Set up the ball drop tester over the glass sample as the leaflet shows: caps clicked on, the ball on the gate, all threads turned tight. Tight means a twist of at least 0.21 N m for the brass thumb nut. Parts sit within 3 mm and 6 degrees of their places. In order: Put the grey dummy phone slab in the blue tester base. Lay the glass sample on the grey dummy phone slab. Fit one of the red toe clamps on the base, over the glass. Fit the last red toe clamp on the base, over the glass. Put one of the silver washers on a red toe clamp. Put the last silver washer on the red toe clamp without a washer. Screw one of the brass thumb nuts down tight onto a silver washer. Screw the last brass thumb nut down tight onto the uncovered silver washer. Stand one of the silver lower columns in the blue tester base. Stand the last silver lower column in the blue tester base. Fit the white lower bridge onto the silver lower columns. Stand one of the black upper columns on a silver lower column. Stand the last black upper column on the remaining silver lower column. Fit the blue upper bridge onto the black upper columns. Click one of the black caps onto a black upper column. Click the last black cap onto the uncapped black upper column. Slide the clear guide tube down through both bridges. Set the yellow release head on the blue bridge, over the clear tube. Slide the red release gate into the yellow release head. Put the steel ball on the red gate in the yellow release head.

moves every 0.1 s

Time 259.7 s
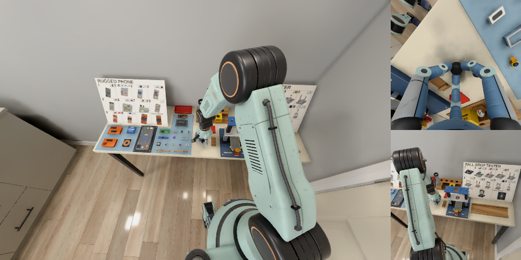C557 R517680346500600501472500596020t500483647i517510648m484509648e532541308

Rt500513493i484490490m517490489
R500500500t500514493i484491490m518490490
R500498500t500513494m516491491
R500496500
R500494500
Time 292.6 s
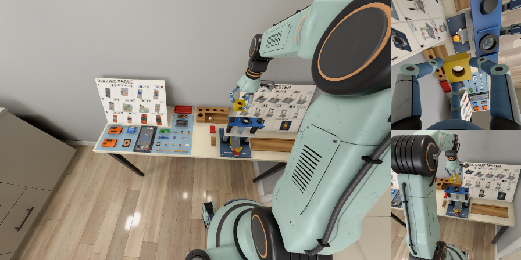C557 R563612361500600502425501434057t500463646i532519646m468518646e556516283

R518483448
R513497457
R508507471499500500500
R504508486i490493497
hold
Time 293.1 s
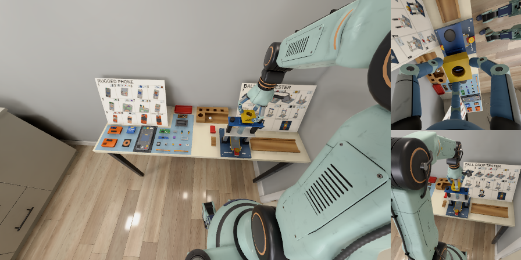C557 R568612344500600501425501434057t500463646i532518646m468518646e557509267

R500500500
hold
hold
R499503500499500500500
R499506500499500499500
R500507500
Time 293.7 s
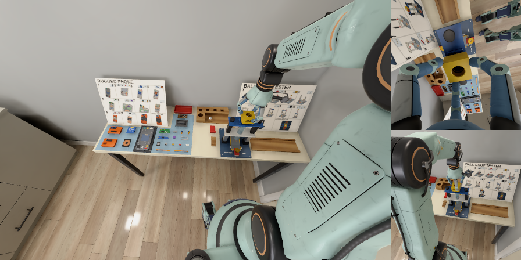C557 R568614344501600500425501434057t500463646i532518646m468518646e557509269

R500507500
R500508500
R500508500
hold
R500501500
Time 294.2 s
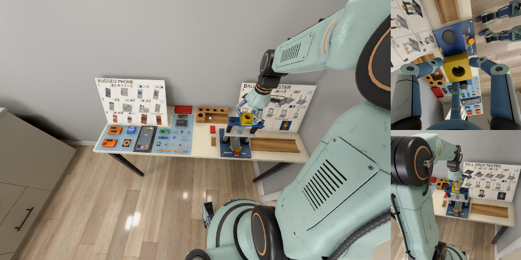C557 R568617344501600500425501434057t500463646i532518646m468518646e557510270

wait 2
Rt500505499i495496499m505497499
Rt500500501i499500500m501500500
Rt500498500i502501500m498501500
Rt500496500i504502500m496502500
Rt500496500i504502500
Rt500497500
hold
